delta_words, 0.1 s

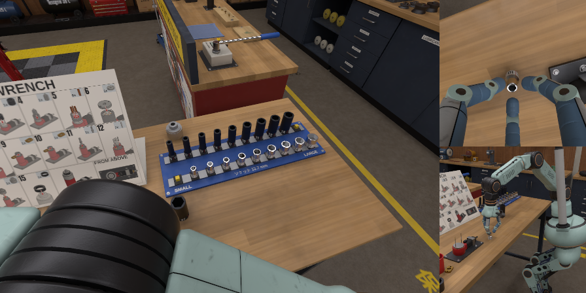R -420 524 28, -1 100 0, -87 -1 50, 26, tips 0 -20 147, 19 11 147, -18 10 147. Base. Camera 565, 0 75 66, 100 0 0

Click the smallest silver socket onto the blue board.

R down 17 away 1 close 13t500507500i494496499m505497499 B500500500
